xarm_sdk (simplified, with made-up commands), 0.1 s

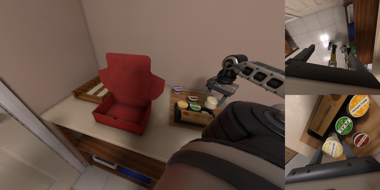R 126 -611 113, 0 0 -100, 98 -20 0, 59. L 360 201 181, 0 0 -100, 0 -100 0, 110. Base. Head -44 36. Camera 103 -61 445, 58 -56 -59, -69 -72 0
right.set_servo_cartesian([126.3, -611.2, 113.2, 179.8, 0.2, 78.4])
right.set_gripper_position(454)
left.set_servo_cartesian([360.2, 200.5, 181.3, 179.7, 0.1, 0.1])
left.set_gripper_position(850)
base.move(0.0, 0.0, 0.0)
head.move(-43.9, 36.0)

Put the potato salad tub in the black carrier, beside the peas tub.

right.set_servo_cartesian([127.0, -610.5, 104.2, 179.8, 0.0, 78.4])
right.set_gripper_position(436)
left.set_servo_cartesian([360.1, 200.9, 181.3, 179.7, 0.1, 0.1])
base.move(-0.2, 0.0, 0.0)
head.move(-43.8, 36.0)
